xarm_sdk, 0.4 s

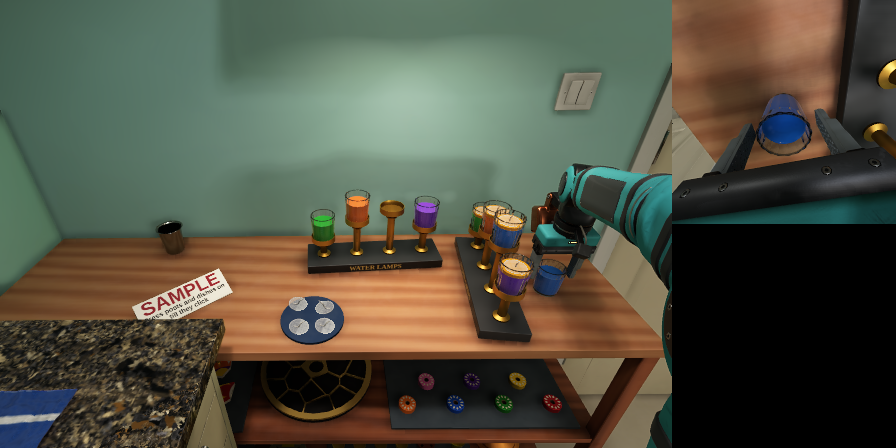R 685 -286 55, 9 -1 -100, 8 100 0, 78. Base. Camera 46 242 609, 85 -5 -53, -8 -100 -2
arm.set_servo_cartesian([685.2, -286.5, 54.8, -179.9, 5.0, 175.2])
arm.set_gripper_position(604)
base.move(0.0, 0.0, 0.0)

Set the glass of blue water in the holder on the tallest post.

arm.set_servo_cartesian([685.2, -286.3, 55.2, -179.9, 5.0, 175.2])
arm.set_gripper_position(418)
